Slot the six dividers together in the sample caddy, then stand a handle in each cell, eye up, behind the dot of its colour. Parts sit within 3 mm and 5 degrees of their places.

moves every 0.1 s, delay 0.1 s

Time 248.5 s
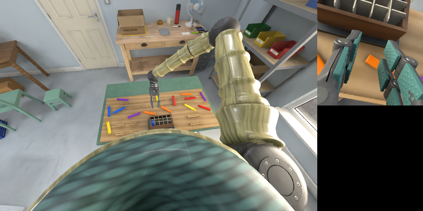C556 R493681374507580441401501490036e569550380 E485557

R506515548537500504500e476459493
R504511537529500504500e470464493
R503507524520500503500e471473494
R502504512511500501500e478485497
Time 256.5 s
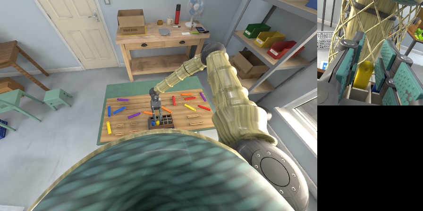C556 R497671337512509401401497488026e569576382 E485557

R513492510505499507500
R523503518509498512500
R533509527513497517500e537490491
R541512532515494521500e545491488
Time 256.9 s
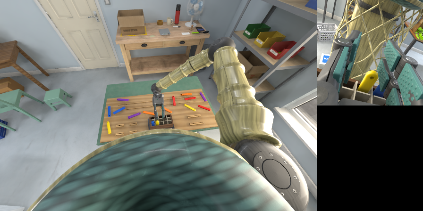C556 R503667341512519402402487486036e577570380 E485557

R546512535517492524500e548489485
R546512537519490524500e549485482
R546514536519489522500e548491480
R546512538519487521500e547491478
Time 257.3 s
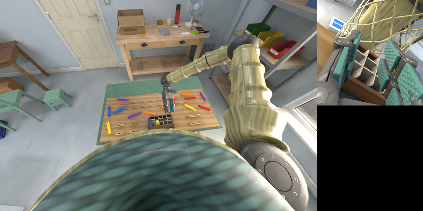C556 R522672356510546412413461469036e598565374 E485557

R547513538520485521500e544492477
R547513537520484520500e543493475
R547513537520483518500e543498473
R546513537520481516500e541499472
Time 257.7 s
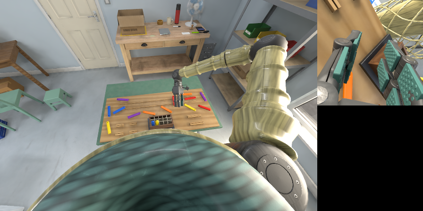C556 R542678373508572431438449440036e618562363 E485557

R546513538520480515500e536499473
R546513538521479513500e536502471
R546512538521479512500e536504469
R547512538521478510500e533503469
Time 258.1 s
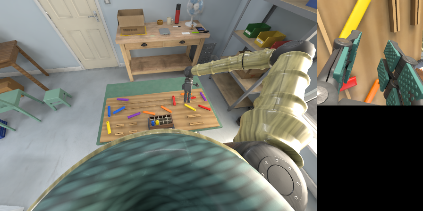C556 R563684389505590457470461413036e635562351 E485557

R546512537521477508500e530505470
R541511534519479506500e526508473
R535509529517483504500
R525507520513488502500
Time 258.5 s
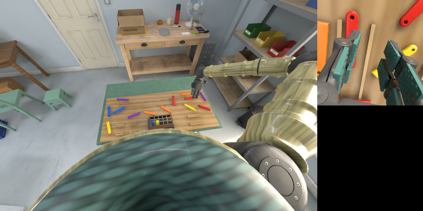C556 R582689406501599486505486401036e647565339 E485557

R515504512508492501500
R505501506504496500500
hold
R499499500501500500500
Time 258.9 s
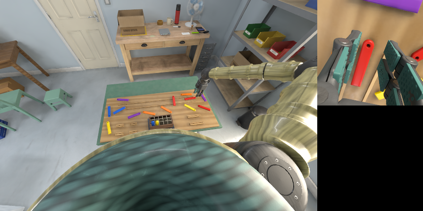C556 R590692412500600499518499402036e651567334 E485557

hold
R499499499500500500464
R494500499
R487500498
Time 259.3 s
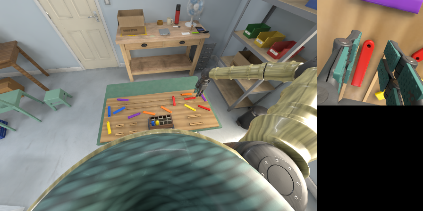C556 R590692412500600500518500402036e652567334 E485557

R476499495
R465499493e488499514
R454499491e482498520
R447500489e479498523
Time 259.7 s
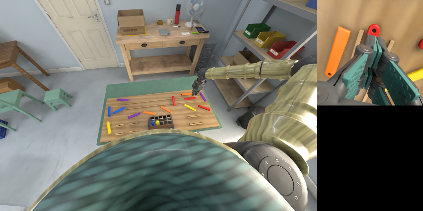C556 R581691410500600500518500402000e648566338 E485557

R449503490
R457510491
R469519493
R481525496e482510516
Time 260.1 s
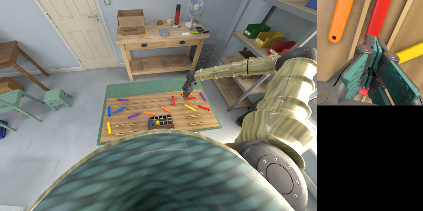C556 R560694406500600500518500402000e638566349 E485557

R490525498
R497519500
R500509500
R501503499
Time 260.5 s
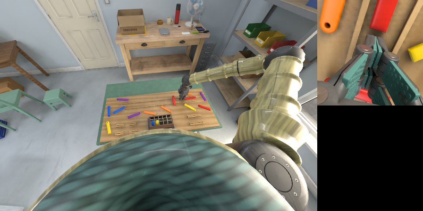C556 R554703405500600500518500402000e631568355 E485557

R504500500
R508500501e508504494
R512499502
R514499502
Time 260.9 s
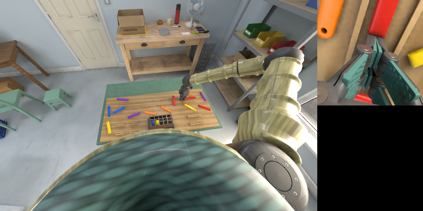C556 R556705405500600500518500402000e633570354 E485557

R510500501
R504499501
R500494501
R500487500
